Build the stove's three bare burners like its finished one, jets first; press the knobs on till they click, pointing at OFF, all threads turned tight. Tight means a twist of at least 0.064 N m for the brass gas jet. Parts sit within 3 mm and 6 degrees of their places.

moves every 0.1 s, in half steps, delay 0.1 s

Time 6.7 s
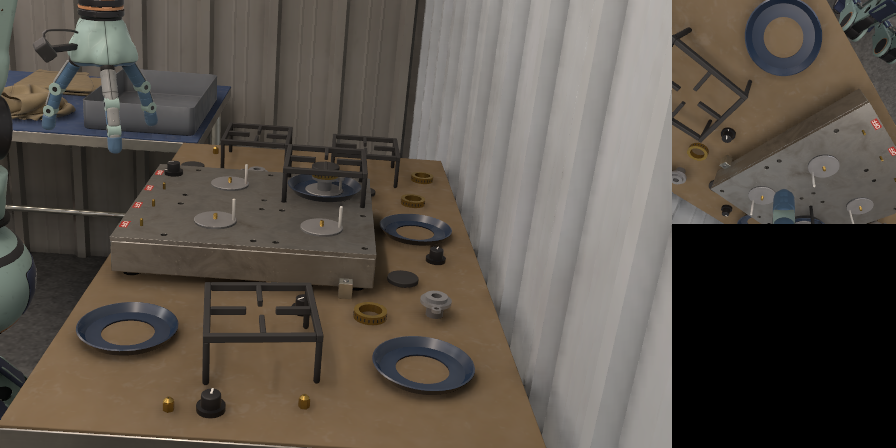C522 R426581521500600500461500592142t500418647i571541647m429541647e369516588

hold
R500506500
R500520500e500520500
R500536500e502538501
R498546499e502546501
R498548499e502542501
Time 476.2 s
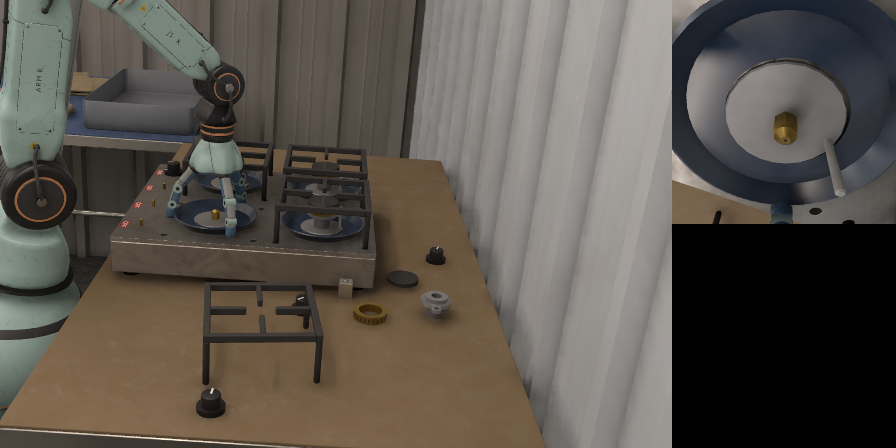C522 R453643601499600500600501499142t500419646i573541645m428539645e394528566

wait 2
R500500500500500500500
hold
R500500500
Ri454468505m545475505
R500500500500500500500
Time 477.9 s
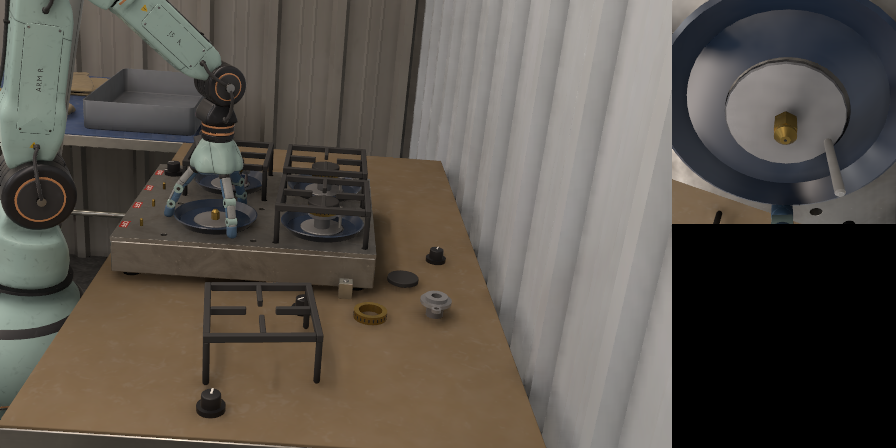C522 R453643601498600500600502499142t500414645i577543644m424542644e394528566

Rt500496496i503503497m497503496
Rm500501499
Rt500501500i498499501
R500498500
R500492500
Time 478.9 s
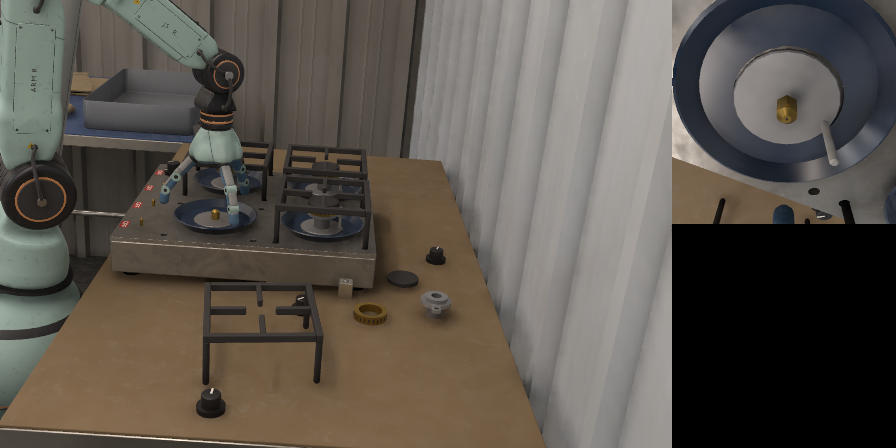C522 R453638601499600499600501499142t500407640i581546640m419546639e391528564

hold
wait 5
R502494501t500505504i495497504m505498504
R503484499t500510507i491495507m509495507
R512464495500498500500t500511506i491495506m510495506
R524442490500496500500t500510503i489494504m511494504
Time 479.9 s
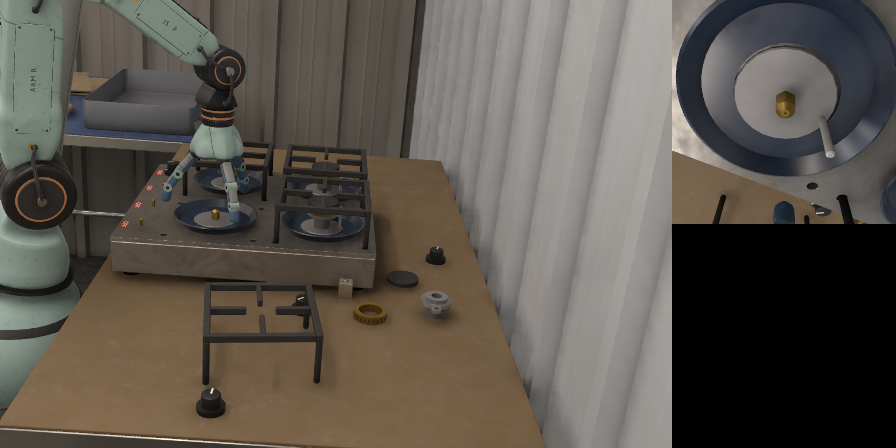C522 R454635601499600499600501499142t500412643i577544643m423545643e390528563

R544432483500492500500t500508501i489494502m511494502
R565432474500490500500i489494500m511493500
R580450467500488500500t500503500i491494500m510494500
R591472464500484500500t500505500i491495500m510494500
R596488464500484500500t500510500i490494500m510494500
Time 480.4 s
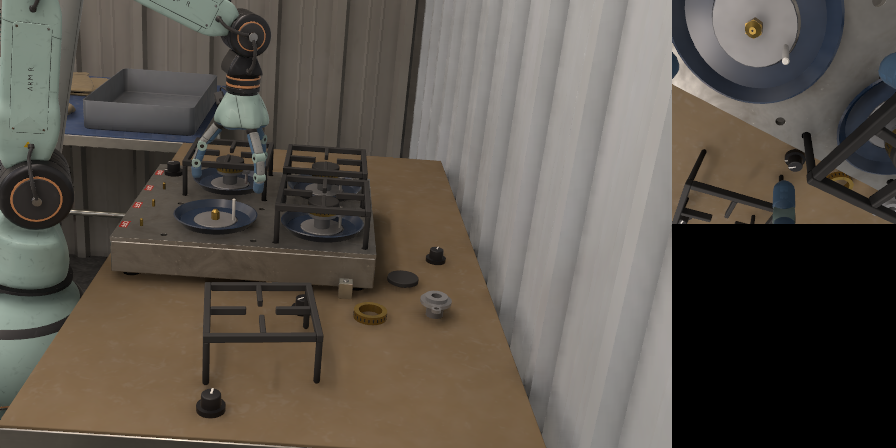C522 R468619595499600500600501507126t500424647i560534647m441534647e391528566

R597498463498484499500t500510500i490495500m510494500
R597502463498484499500t500509500i490495500m510494500
R597502463499484497500t500508500i491495500m504498500
R597502463499484497500t500509500i496498500m504498500
R595502462499484497500t500509500i496498500m504498500
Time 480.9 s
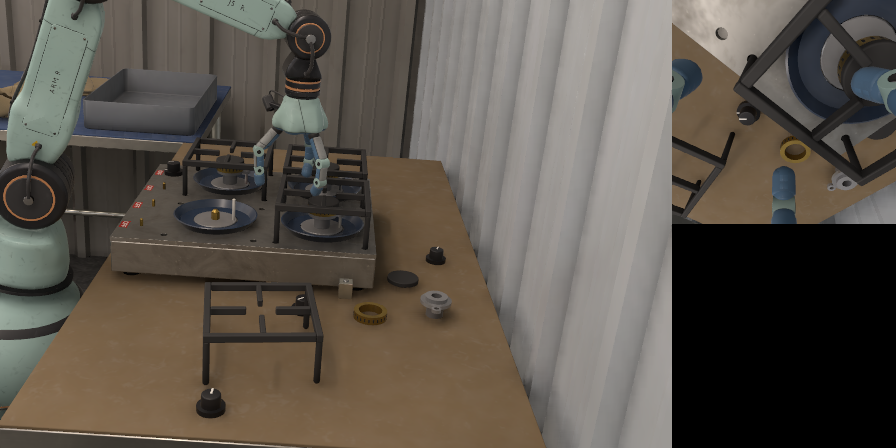C522 R494617585499600500597501523095t500439647i545526647m455526647e411532571

R597504463499486497500t500510500
R597508463499486497500t500501500i495496500m505497500
R597518463498484499500t500512499i481488496m519489496
R597530463498484499500t500505499i495497499m506497499
R599548462501488498500t500502500i506503501m495503501
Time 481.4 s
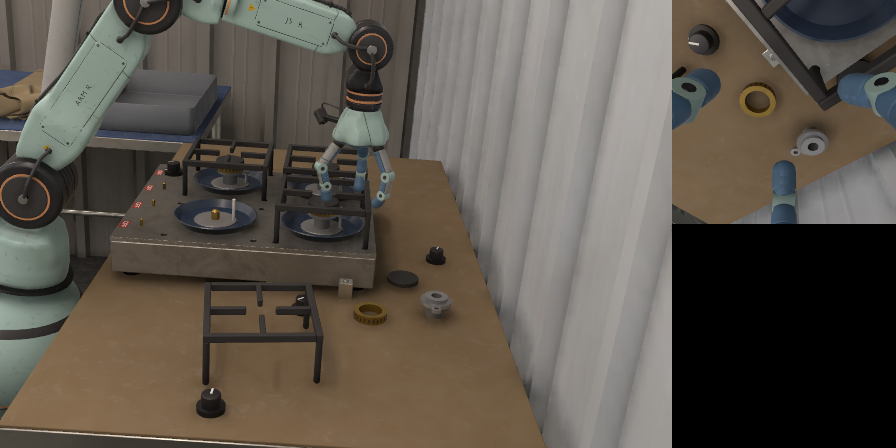C522 R520618574499600500593501537073t500450647i536521646m464521646e434543571

R597562463i511506502
R594568463499498497500m493504501
R590570466t500499500
R578572471
R561570477
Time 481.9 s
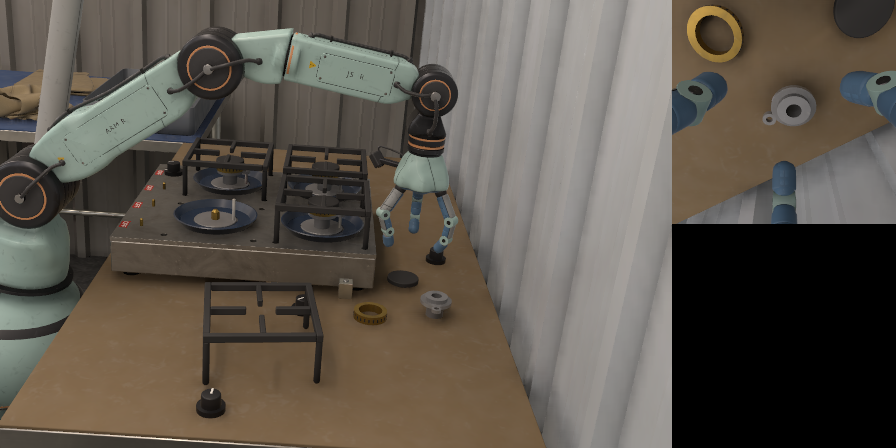C522 R545634564499600500591501542079t500452647i541523647m459524647e459568567

R540558486
R522546494
R508528498
R503514499
hold
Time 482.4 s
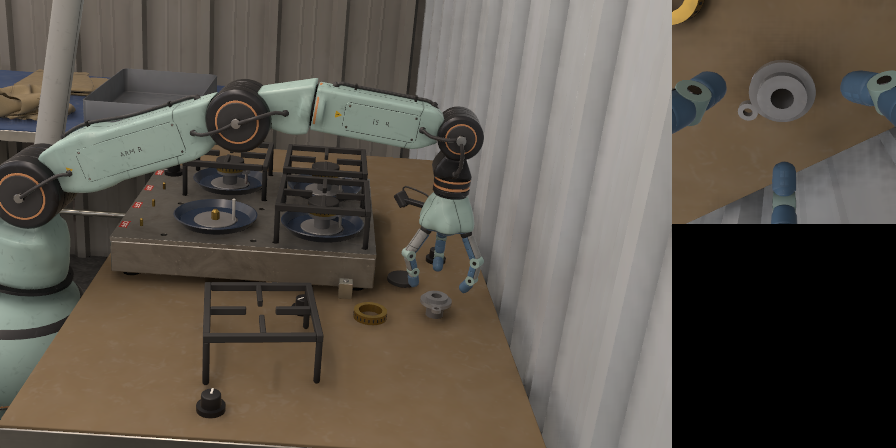C522 R555648560499600500591501542080t500452647i541523647m459524647e469584565

hold
hold
R501518498t500505500i495498500m504497500
R499536497
R499540497t500505500m504497500
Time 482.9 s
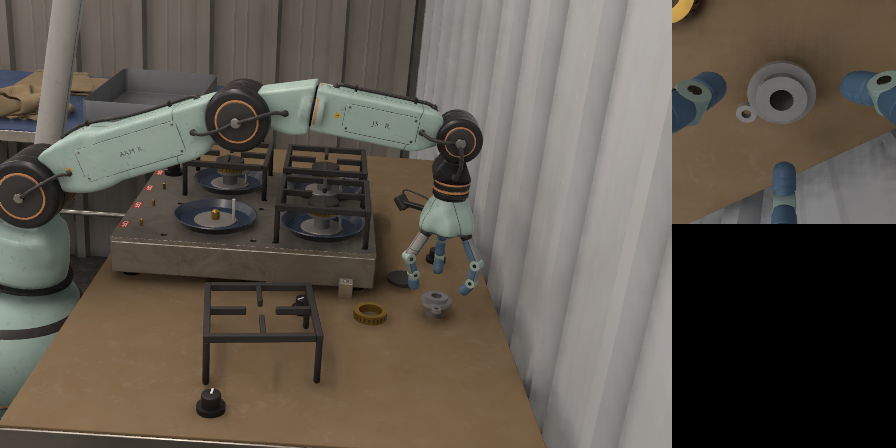C522 R555650560500600500591500542078t500453647i541523647m459524647e469584565

R501534498t500505500i495497500m505498500
R500526500t500505500i495497500m505498500
R500518500t500505500i495497500m505497500
Rt500505500i495497500m505497500
Rt500505500i495497500m505497500
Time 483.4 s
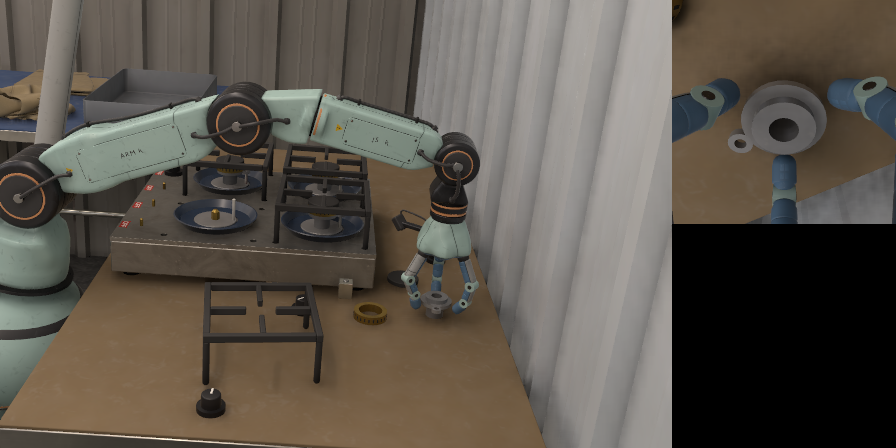C522 R555658559500600500591500542061t500461647i533519647m466520647e469585565

Rt500505500i495497500m505497500
Rt500505500i495497500m505497500
Rt500505500i499499500m505497500
Rt500501499i498499499m501499499
Rt500506498i491495497m507496497
Rt500511496i484491494m513492494
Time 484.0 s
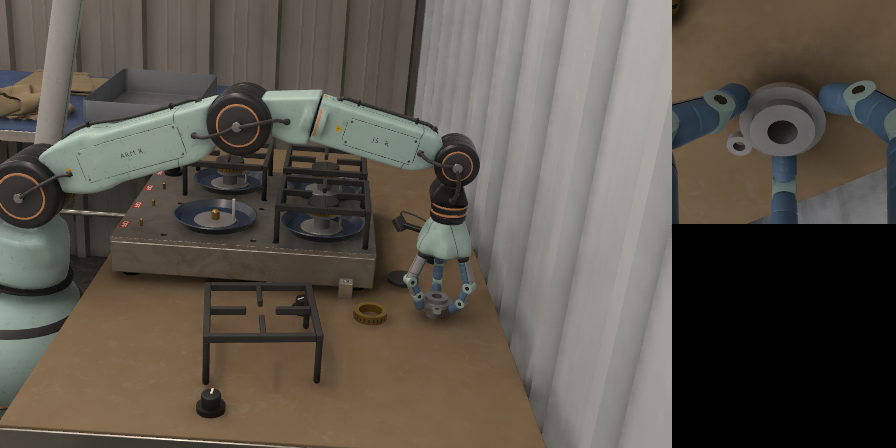C522 R555658559500600500591500542049t500468647i529517647m473516647e469586565

Rt500515495i481489492m518490493
Rm517490493
Ri484489493
Rm516490494
R500498500
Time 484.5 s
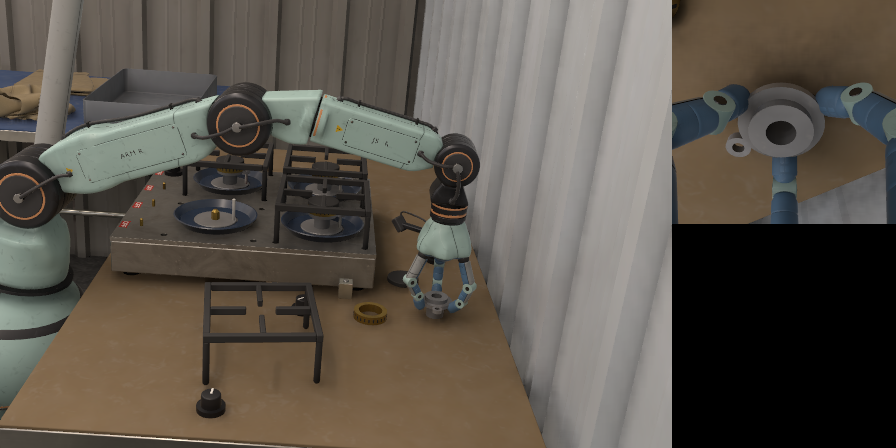C522 R555659559500600500591500542045t500468646i526516646m474515646e469586565

R500486500
R499470502
R495438502
R485410506
R459396516
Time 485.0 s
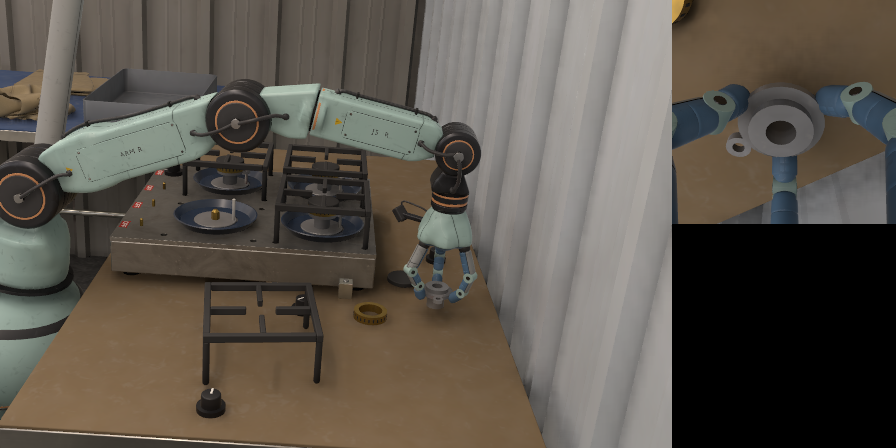C522 R555651560500600500591500542045t500468646i526515647m474515646e468583565

R431394528
R402390539m515489494
R382394546500496500500
R374412549500474500500
R373432550499448502500
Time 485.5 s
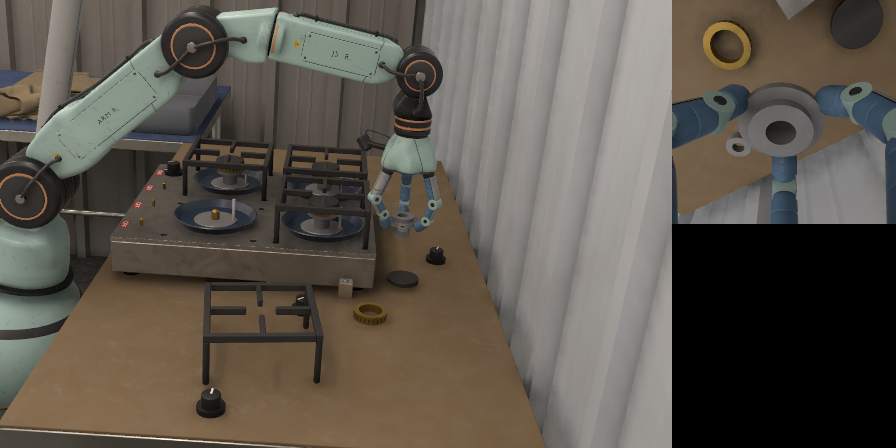C522 R535623568501600500590499543045t500468646i526515646m474515646e447553569

R375462551500430504500
R376488550500424504500
R377498548499424502500
R376498550499424502500
R373500550500422504500
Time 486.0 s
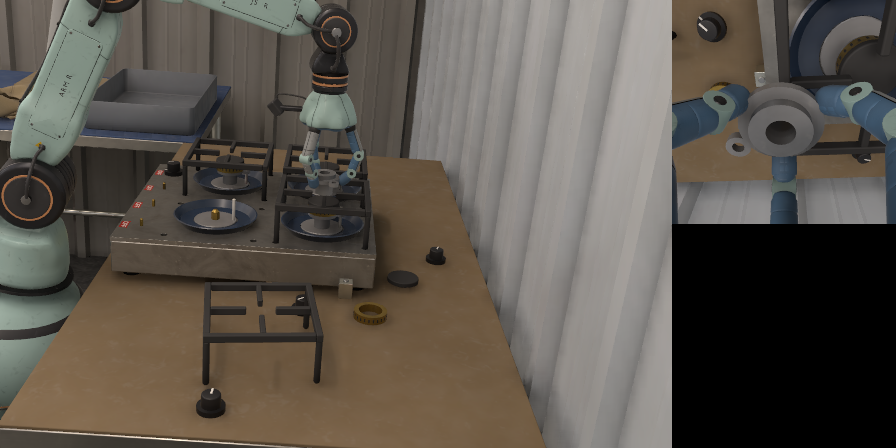C522 R500613582502600499549500587045t500468646i526515646m474515646e415533571

R376502550500422504500
R376504550501422503500
R381508548501426503500
R397528541501436503500
R419550535501448503500
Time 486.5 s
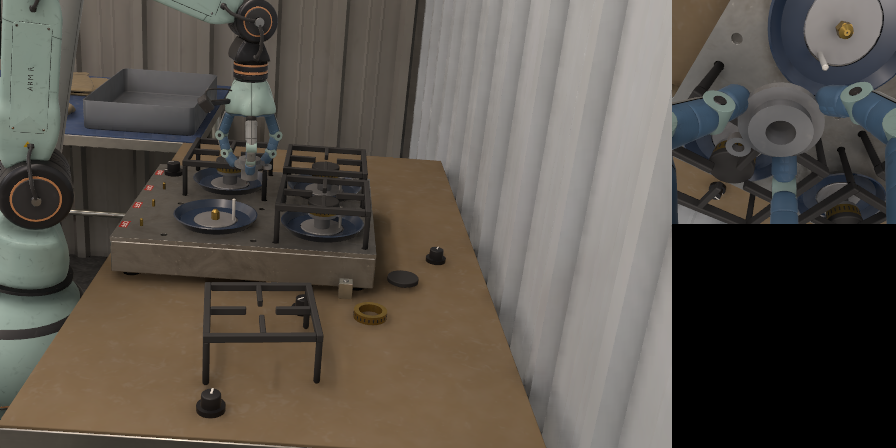C522 R466614596502600499478502598045t500468646i526515646m474515646e388528564

R451562523501468503500
R476564510501484503500i484488493m514488493
R492548502
R499526502
R500510500
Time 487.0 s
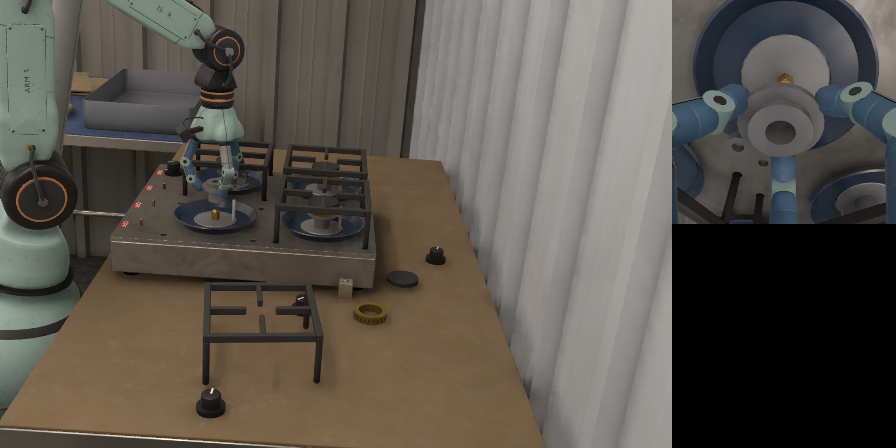C522 R454629601501600499453501588045t500468646i526515646m474515646e386528561

hold
hold
hold
R499502502
R499506502498500499500
R497508501
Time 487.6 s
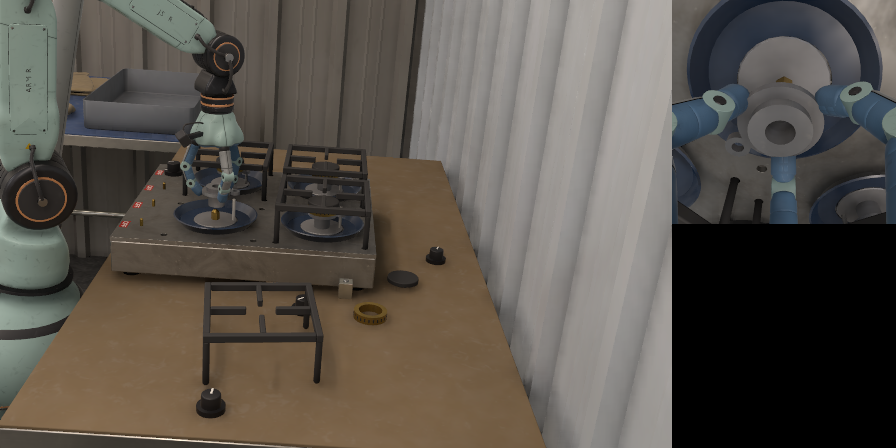C522 R454630601501600499453501588045t500468646i526515646m474515646e387528562

R497508501
R499510502498500499500
R499510502
R500510500
R500510500i485488494m514489494
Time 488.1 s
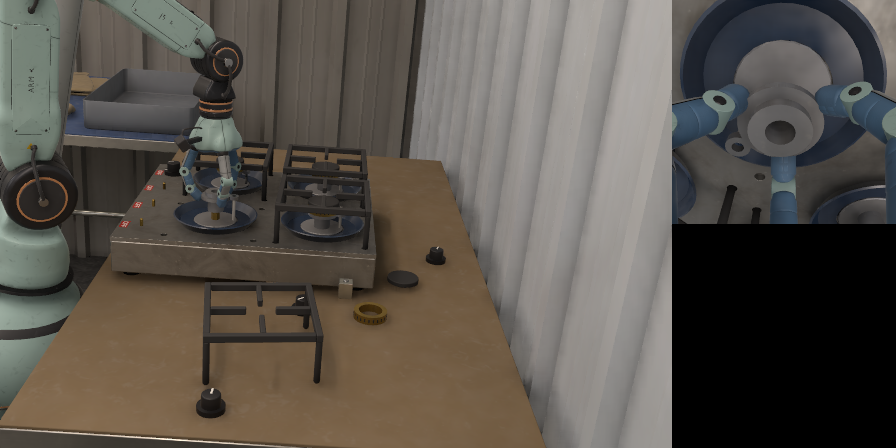C522 R453633602501600498453503588045t500468646i526515646m474515646e388528562

R500508500
R500508500
R500510500
R500510500
R500508500
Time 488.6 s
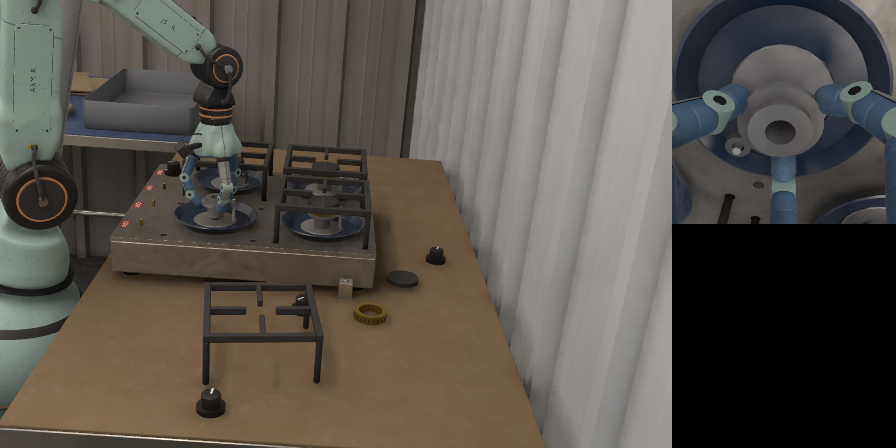C522 R453636602501600498453503588045t500468647i526515647m474515646e390528563

R500508500
R500508500
hold
hold
R500500500
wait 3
Rt500513496i487490495m512490495
Rt500505498i495496498m505496498
Rt500499500i501500500m499500500
Rt500498500i502501500m498501500
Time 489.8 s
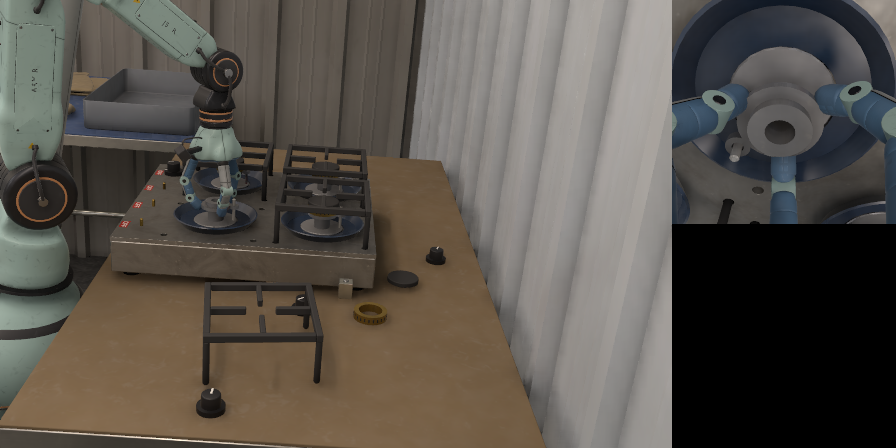C522 R454637602501600498453502588048t500466647i527515647m473515646e391528563

Rt500496500i504502500m496502500
Rt500490500i510506500m490506500
Rt500492500
Rt500496500i505504500m495504500
Ri501501500
Rt500501500
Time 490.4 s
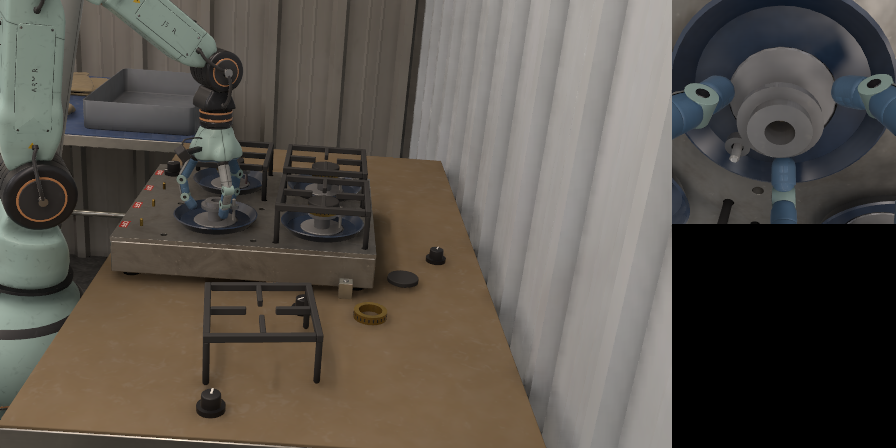C522 R454637602501600498453503588068t500457647i537521647m464521646e391528563

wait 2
R500488500t500493500i506504500m493503500
R500472500
R505444496
R515420490500502500500m498501500
R539424476500504500500
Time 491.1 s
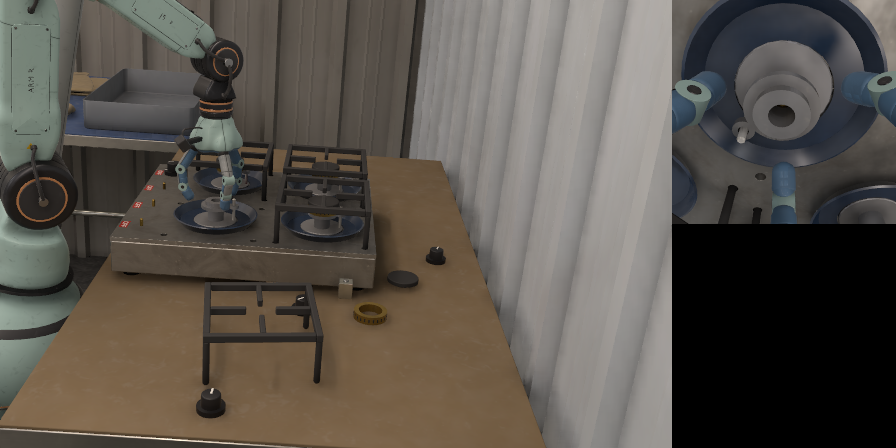C522 R454630601501600498453503588081t500451647i542524647m458524646e387528562

R564440460502504501500
R588468446501506503500
R602490436499508502500
R610500431498508499500
R611502429499508497500
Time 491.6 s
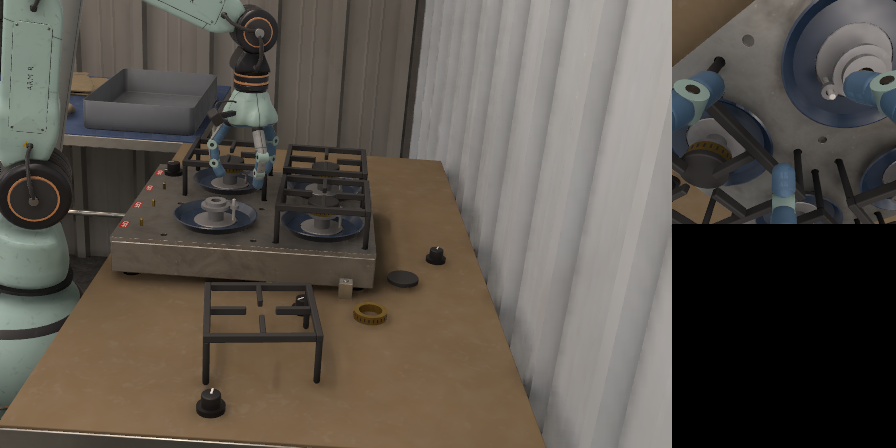C522 R472617589500600499457501590082t500451647i542525647m458524646e393528567

R609504428499506497500
R611512429500506500500
R610532431500508500500
R611552429499508497500
R608570430499508497500
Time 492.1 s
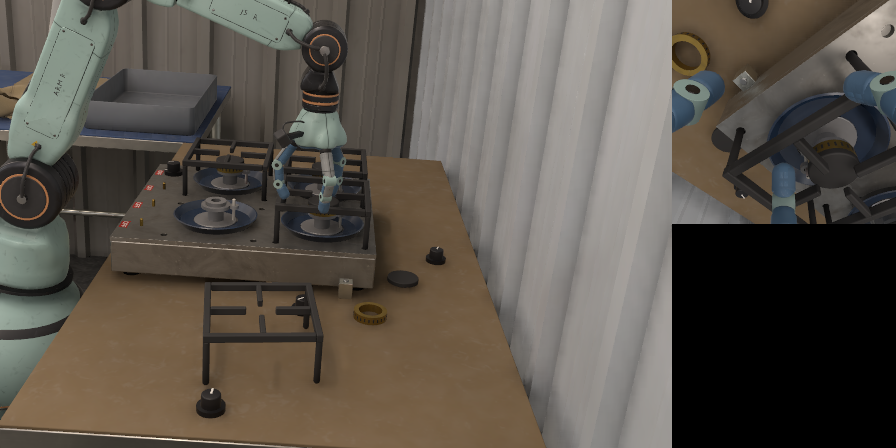C522 R499619572499600500463500593082t500451647i542525647m458524646e419535569

R600582437499508497500
R579590450
R556590465499504497500
R530582483
R510570494
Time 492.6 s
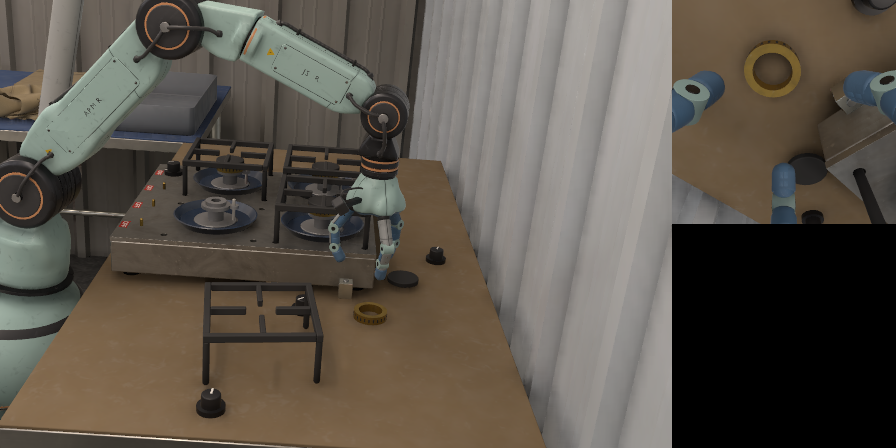C522 R526642554499600501469499595082t500451647i542525647m458524646e444551564

R500548500498500499500
R500524500
R500510500
hold
hold
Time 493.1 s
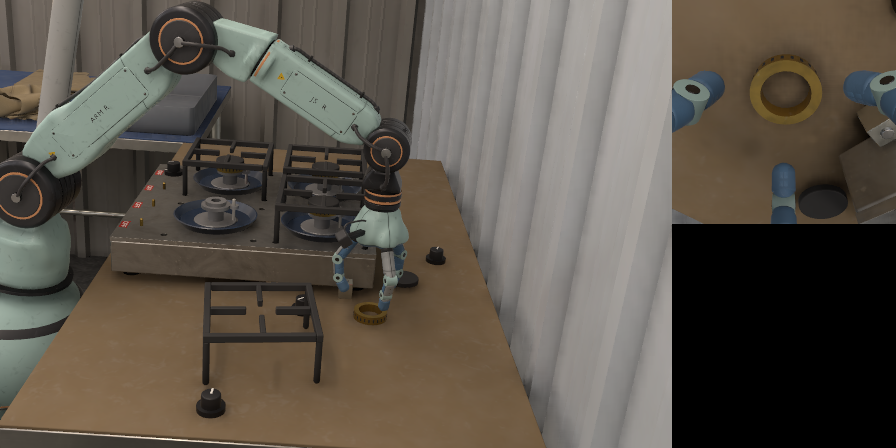C522 R527652553500600500469500595082t500451647i542525647m458524646e448555563

hold
R499518502t500505500i496497500m505498500
R499534502
R500538500t500505500i496497500m504498500
R500534500t500505500i495497500m504497500
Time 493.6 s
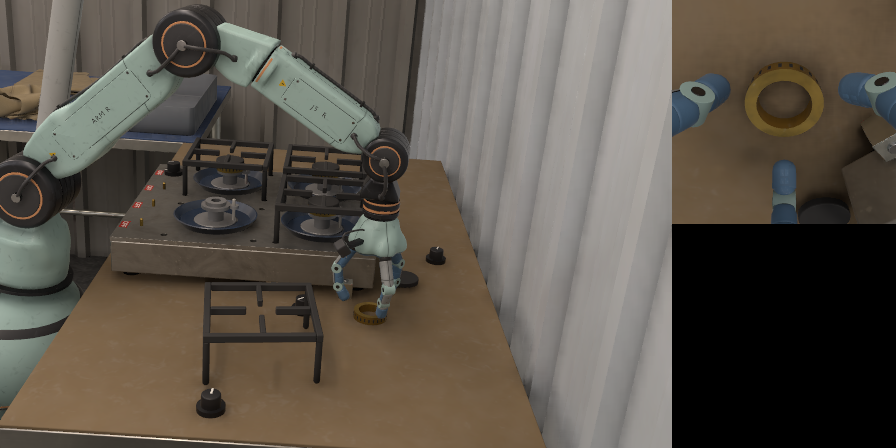C522 R527657553500600500469500595074t500455647i539523647m461523647e449556563

R500526500t500505500i495498500m504497500
R500518500t500505500i495497500m504497500
R500508500t500505500i495497500m504498500
Rt500505500i495497500m504498500
Rt500505500i495497500m504498500
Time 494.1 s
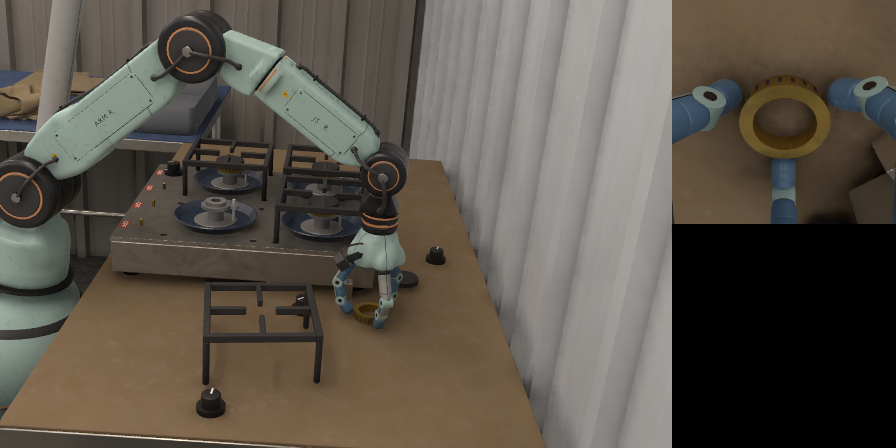C522 R527662553500600500469500595061t500462647i534519647m466519647e451558563

Rt500505500i495497500m504498500
Rt500505500i495497500m504498500
Rt500500499i495497500m501499500
Rt500504499i495497498m504498499
Rt500509497i489494496m510494497
Rt500514496i483490493m516490494
Rt500514495i482490493m517490493
hold
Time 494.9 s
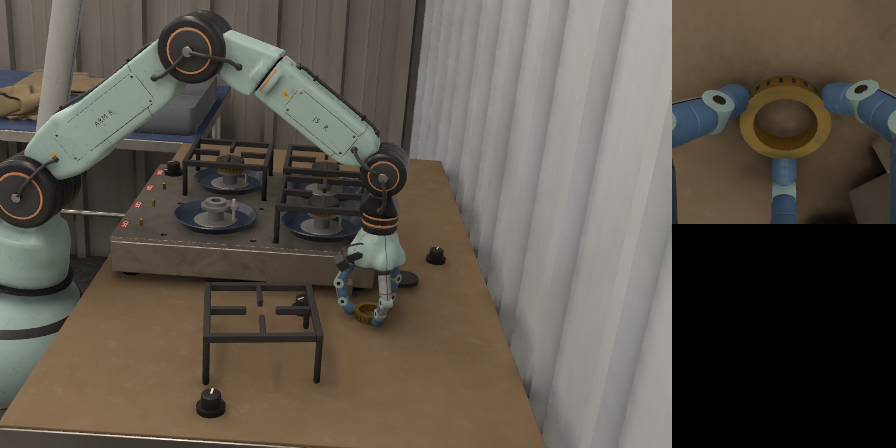C522 R527662553500600500469500595050t500468646i529517647m471517646e451558563

hold
R500488500
R500470500
R497438501
R490410506
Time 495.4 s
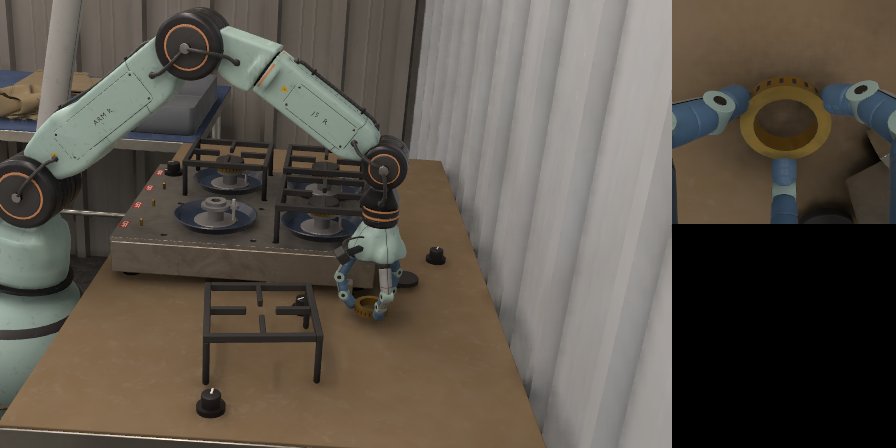C522 R527658553500600500469500595050t500468646i529517646m471517646e450557563

R470394520
R446392534
R419394551
R399394565502498501500
R390410569
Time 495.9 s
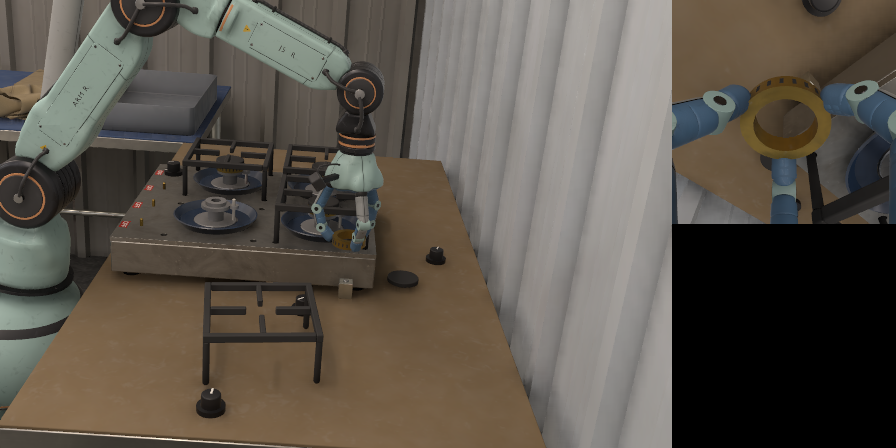C522 R513629563501600500469500595050t500468646i529517646m471517646e432542567

R386432572
R387462570501498503500
R386486572
R386498572t500513496i484489494
R386502572
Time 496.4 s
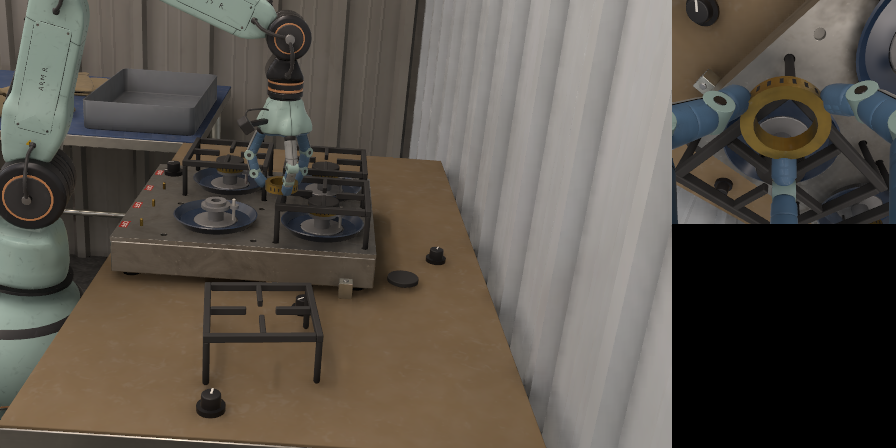C522 R482617583501600500468501595050t500468646i529517646m471517646e402530569

R390512569501498503500
R398524564
R421542550
R446554534
R473544519
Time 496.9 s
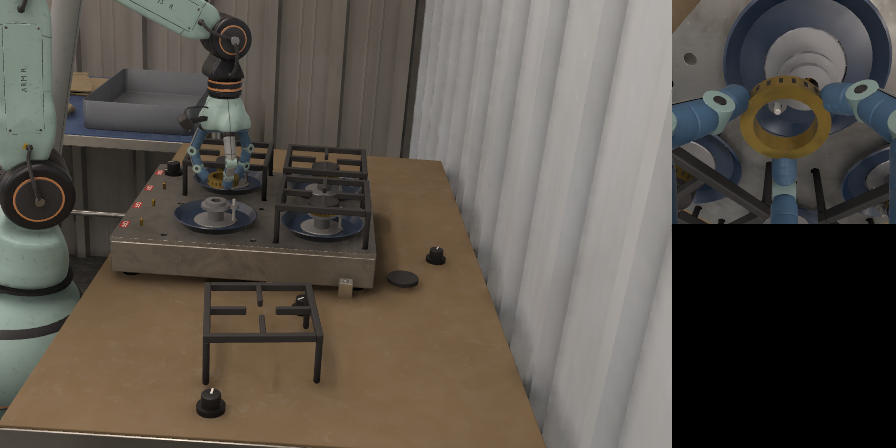C522 R456624599501600499467501594050t500468646i529517646m471517646e385528562

R492526507
R497510501
hold
hold
hold
R501506507486500501500
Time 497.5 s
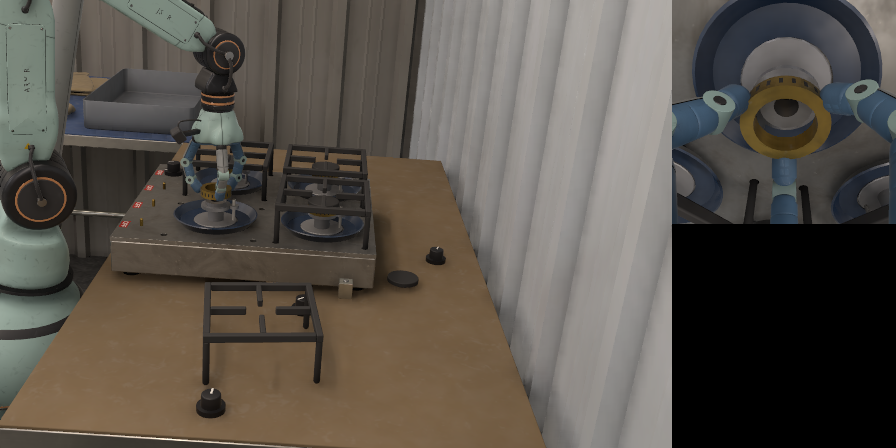C522 R454629601500600500467500594050t500468646i529517646m471517646e386528562

R501512514475500500500
R502514513482500499500
R501512503
R498508495
R499502493
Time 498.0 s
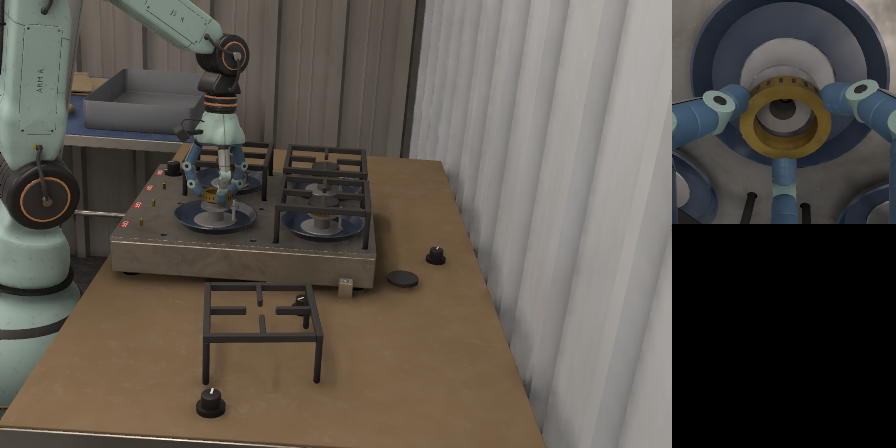C522 R454632602500599488467511594050t500468646i529517646m471517646e393528564

R501500494
R500500496
R500500496506498501500
R500502496513498501500
R497504496516500500500i483490494m516489494
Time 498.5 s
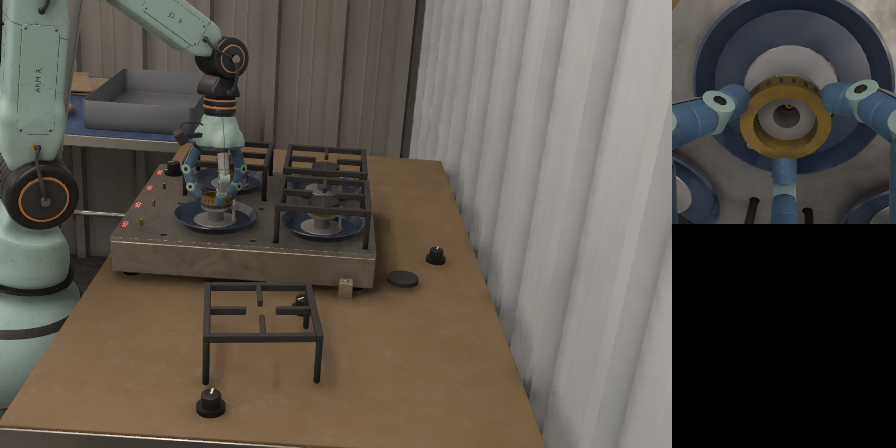C522 R454632601500599490466509594050t500468646i529517646m471517646e392528564

R498506499514500499500
R499504502509500500500
R499502502
R501502503
hold
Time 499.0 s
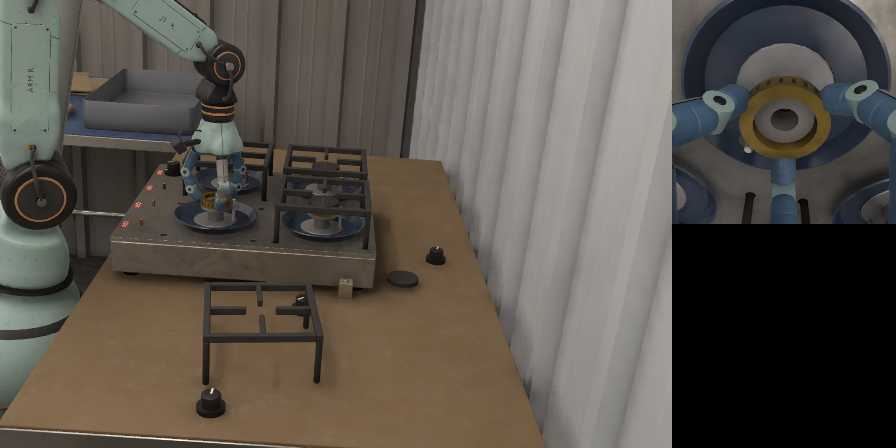C522 R454634601500600500466500594050t500468646i529517646m471516646e389528563

hold
R500502500t500510497i488492496m513492496
Rt500503499i496497499m504497499
Rt500499500i501501500m499500500
Rt500497500i503502500m497502500
Rt500495500i504502500m496502500
Rt500490500i508504500m492505500
Rt500492500i506503500m495504500
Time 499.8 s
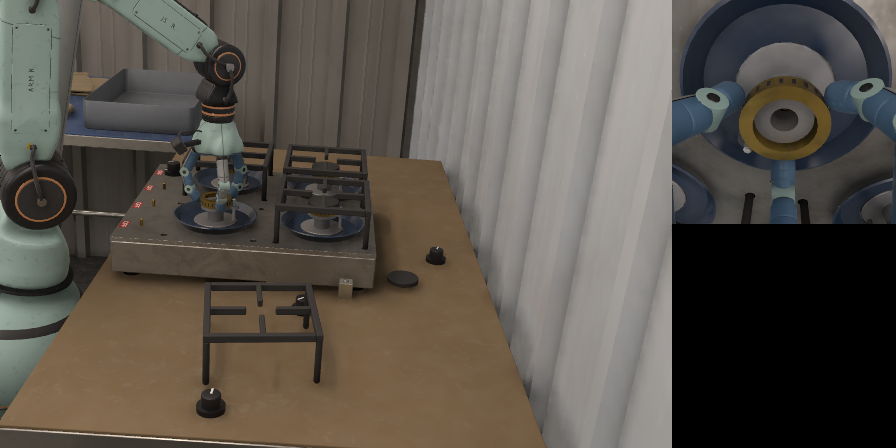C522 R454634601499600500466500594059t500463646i532519647m467518646e389528563

Rt500496500
hold
hold
R500486500t500494500i506503500m494503500
R503466499500504500500
R513440498500514500500t500495500
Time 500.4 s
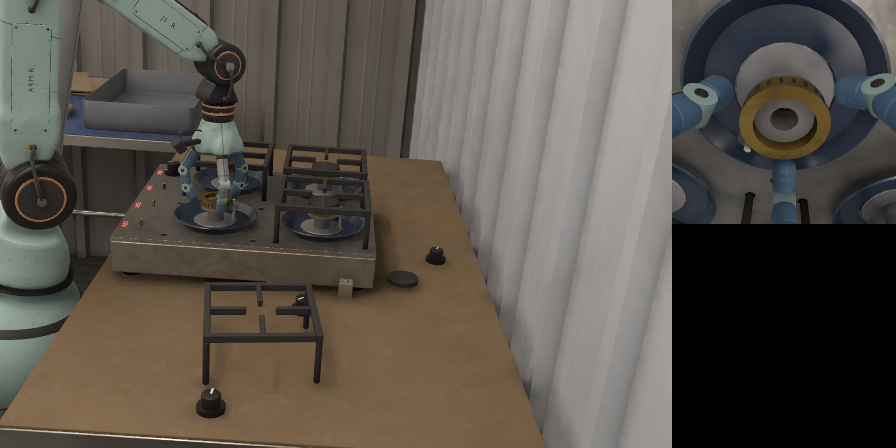C522 R454633601499600500466500594072t500456646i539522647m462522646e388528563

R529422498500528500500
R557438493500552500500
R582466489500578500500
R598488489499592502500
R605498488497598501500
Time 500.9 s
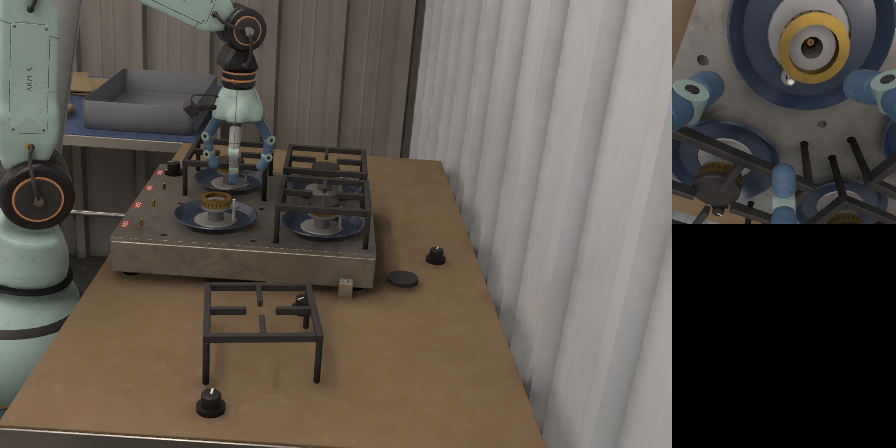C522 R466618599500600501506499600082t500451646i543524647m457524646e391528565

R608502487498602499500
R607502485499604497500
R607500485499602497500
R606500486499600497500
R608502487498602499500
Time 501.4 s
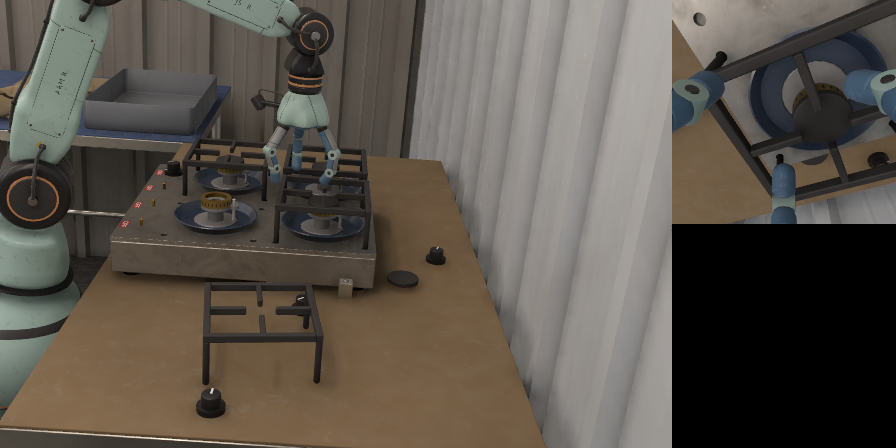C522 R495617595499600500585501553082t500451646i543524647m457524646e414533573

R606502486498602499500
R608502487499602497500
R606504486499602497500
R604520487499600497500
R600540490499594497500
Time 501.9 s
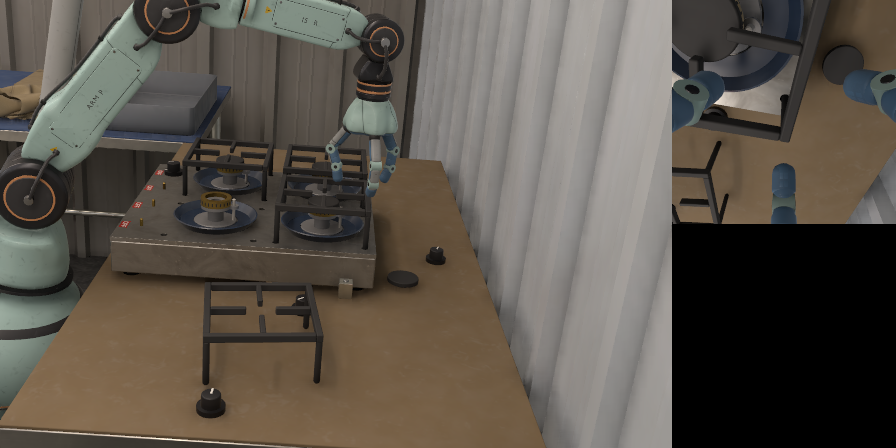C522 R524617591499600500591501459082t500451646i543524647m457524646e440547577

R580564492499574497500
R557584493501554498500
R530590496501528498500
R512590500499510497500
R502586501
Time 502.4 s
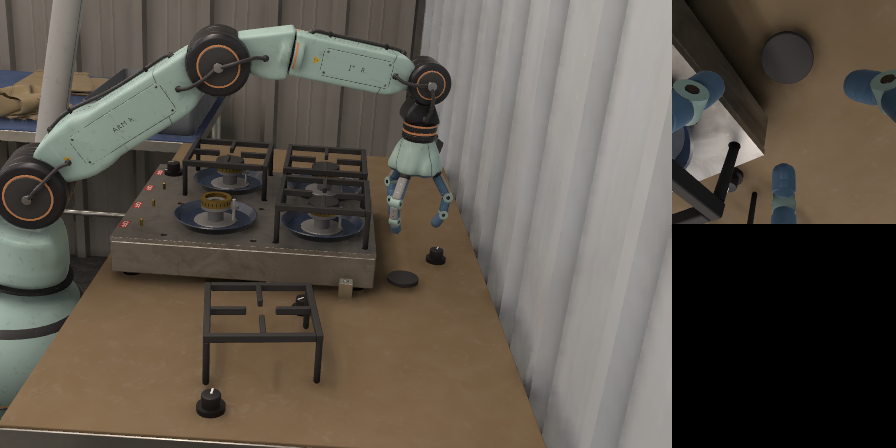C522 R543635588499600500550501414082t500451646i543524647m457524646e458566578

R499574502
R500550500
R500528500
R500512500
hold
